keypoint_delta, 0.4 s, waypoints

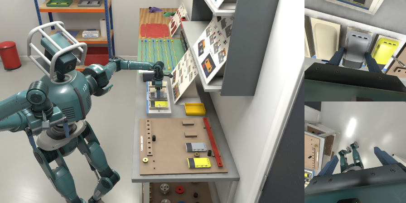R -366 692 760, 1 100 0, -80 1 -60, 110. L 50 1023 1599, 0 100 0, 2 0 -100, 65. Base. Camera 1094, 1 56 83, 100 -1 0

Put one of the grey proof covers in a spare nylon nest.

L499510502500499505501502485 B500500500
